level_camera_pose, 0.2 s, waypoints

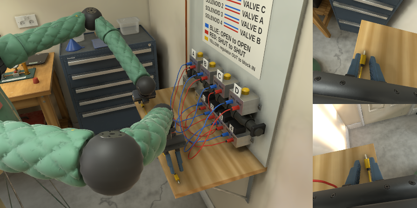R 25 714 658, 20 77 -61, -95 0 -30, 23. L -124 715 1154, -18 77 62, 96 0 28, 23. Base. Camera 757, -4 54 84, 100 7 0
R506679415520577439405500470023 L469679539482577562596500528023 B500500500

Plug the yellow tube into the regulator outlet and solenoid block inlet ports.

R506679414519577439405500470023 L469679538482577562596500528023
